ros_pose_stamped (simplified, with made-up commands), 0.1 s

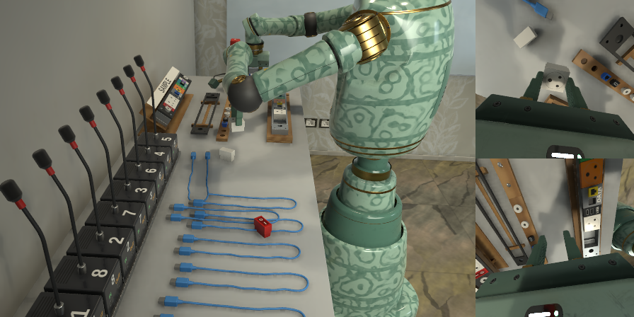R 470 -113 947, -1 0 -100, -95 -31 1, 34. L 440 117 903, 1 1 -100, 61 -79 0, 44. Base. Camera -71 1377 1474, 33 -82 -47, -93 -38 1
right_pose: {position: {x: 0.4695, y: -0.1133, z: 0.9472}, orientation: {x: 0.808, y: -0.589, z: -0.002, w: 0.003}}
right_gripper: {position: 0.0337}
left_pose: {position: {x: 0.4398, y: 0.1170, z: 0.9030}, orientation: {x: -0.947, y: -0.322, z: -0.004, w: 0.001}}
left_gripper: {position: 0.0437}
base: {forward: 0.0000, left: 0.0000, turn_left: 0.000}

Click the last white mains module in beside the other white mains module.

right_pose: {position: {x: 0.5236, y: -0.1088, z: 0.9527}, orientation: {x: 0.808, y: -0.589, z: 0.001, w: 0.000}}
left_pose: {position: {x: 0.4127, y: 0.0878, z: 0.9076}, orientation: {x: -0.990, y: -0.140, z: 0.002, w: -0.001}}
left_gripper: {position: 0.0338}
base: {forward: 0.0000, left: -0.0001, turn_left: 0.000}
